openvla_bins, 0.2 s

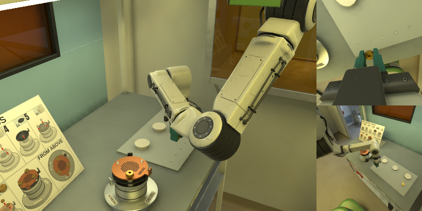R 67 109 1094, 0 89 45, 60 -36 71, 22. Base. Camera 688, 0 -89 -45

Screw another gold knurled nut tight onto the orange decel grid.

118 127 117 128 102 115 43 128 128 128
